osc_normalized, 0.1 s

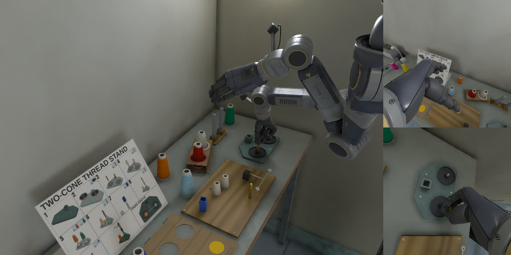R 474 -207 70, 13 36 -92, -32 -87 -38, 0, tips 13 46 122, 24 47 123, 4 48 121, -10 42 57, -22 42 51. L 454 122 451, 44 -42 -80, -73 -69 -4, 96, tips 15 12 123, 21 -106 124, 4 -106 125, -13 -107 122, -28 -104 102. Base. Camera 79 918 865, 46 -71 -53, -84 -54 -2

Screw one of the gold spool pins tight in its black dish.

[0.000, 0.000, 0.000, 0.003, 0.001, -0.295, 1.00, 0.000, 0.000, 0.000, -0.001, -0.006, -0.003, 0.000, 0.000, 0.000, 0.000, 0.000, 0.000, 0.000, 0.000, 0.000, -0.001, -0.002, 0.001, 0.000, 0.000, 0.000, -1.00, 0.000, 0.000, 0.000, 0.000, 0.000, 0.000, 0.000, 0.000, 0.000, 0.000, 0.000, 0.000, 0.000, 0.000, 0.000, 0.000, 0.000, 0.000]
